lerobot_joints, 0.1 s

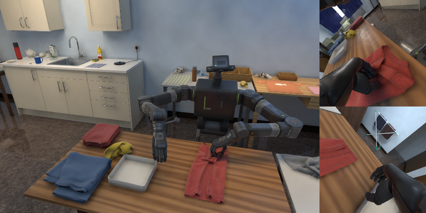R joints 98 45 -77 83 77 -66 17, 645 -229 132, 0 0 -100, 93 36 0, 40, tips 15 19 124, 21 74 125, 4 75 125, -13 76 122, -28 77 109. L joints 84 45 -81 117 92 -58 -22, 401 55 26, 0 0 -100, -1 100 0, 18, tips 15 -31 125, 21 -63 126, 4 -64 125, -13 -64 122, -28 -66 109. Torso joints 182. Base. Camera 1511 18 843, -87 -26 -42, -28 96 -2
{"right_j1.pos": 97.8, "right_j2.pos": 45.3, "right_j3.pos": -77.4, "right_j4.pos": 82.8, "right_j5.pos": 76.6, "right_j6.pos": -65.7, "right_j7.pos": 17.4, "right_grip.pos": 42, "right_thumb_x.pos": 14.9, "right_thumb_y.pos": 19.0, "right_thumb_z.pos": 124.4, "right_index_x.pos": 21.1, "right_index_y.pos": 74.2, "right_index_z.pos": 125.3, "right_middle_x.pos": 3.9, "right_middle_y.pos": 74.7, "right_middle_z.pos": 125.1, "right_ring_x.pos": -12.6, "right_ring_y.pos": 75.7, "right_ring_z.pos": 121.6, "right_little_x.pos": -27.8, "right_little_y.pos": 77.3, "right_little_z.pos": 109.0, "left_j1.pos": 83.7, "left_j2.pos": 44.8, "left_j3.pos": -80.9, "left_j4.pos": 116.9, "left_j5.pos": 91.9, "left_j6.pos": -58.1, "left_j7.pos": -21.9, "left_grip.pos": 19, "left_thumb_x.pos": 14.7, "left_thumb_y.pos": -30.5, "left_thumb_z.pos": 124.7, "left_index_x.pos": 20.8, "left_index_y.pos": -63.4, "left_index_z.pos": 125.8, "left_middle_x.pos": 4.1, "left_middle_y.pos": -63.6, "left_middle_z.pos": 125.3, "left_ring_x.pos": -12.6, "left_ring_y.pos": -63.8, "left_ring_z.pos": 121.5, "left_little_x.pos": -27.6, "left_little_y.pos": -65.7, "left_little_z.pos": 109.2, "t1.pos": 182.2, "forward.pos": 0.0, "left.pos": 0.0, "turn_left.pos": 0.0}

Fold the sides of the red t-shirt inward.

{"right_j1.pos": 97.8, "right_j2.pos": 45.3, "right_j3.pos": -77.4, "right_j4.pos": 82.7, "right_j5.pos": 76.6, "right_j6.pos": -65.7, "right_j7.pos": 17.4, "right_grip.pos": 43, "right_thumb_x.pos": 15.0, "right_thumb_y.pos": 18.9, "right_thumb_z.pos": 124.4, "right_index_x.pos": 21.1, "right_index_y.pos": 74.1, "right_index_z.pos": 125.4, "right_middle_x.pos": 4.2, "right_middle_y.pos": 74.1, "right_middle_z.pos": 125.1, "right_ring_x.pos": -12.6, "right_ring_y.pos": 76.3, "right_ring_z.pos": 121.6, "right_little_x.pos": -27.7, "right_little_y.pos": 77.1, "right_little_z.pos": 109.0, "left_j1.pos": 83.4, "left_j2.pos": 44.8, "left_j3.pos": -81.1, "left_j4.pos": 116.9, "left_j5.pos": 91.6, "left_j6.pos": -57.9, "left_j7.pos": -21.9, "left_grip.pos": 19, "left_thumb_x.pos": 14.8, "left_thumb_y.pos": -30.2, "left_thumb_z.pos": 124.8, "left_index_x.pos": 20.8, "left_index_y.pos": -63.4, "left_index_z.pos": 124.8, "left_middle_x.pos": 4.1, "left_middle_y.pos": -63.9, "left_middle_z.pos": 125.6, "left_ring_x.pos": -12.6, "left_ring_y.pos": -64.2, "left_ring_z.pos": 121.7, "left_little_x.pos": -27.5, "left_little_y.pos": -65.8, "left_little_z.pos": 109.2, "t1.pos": 182.2, "forward.pos": 0.0, "left.pos": 0.0, "turn_left.pos": 0.0}
